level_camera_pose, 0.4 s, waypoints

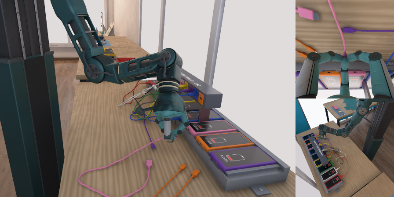R 98 374 629, 20 98 5, 29 -11 95, 6, tips 0 -15 137, 14 8 137, 2 -1 130. Base. Camera 412, 2 36 93, 100 -4 0
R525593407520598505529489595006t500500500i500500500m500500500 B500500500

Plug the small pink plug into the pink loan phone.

R526593410519598504529491595000t500508495i489494492m500501500
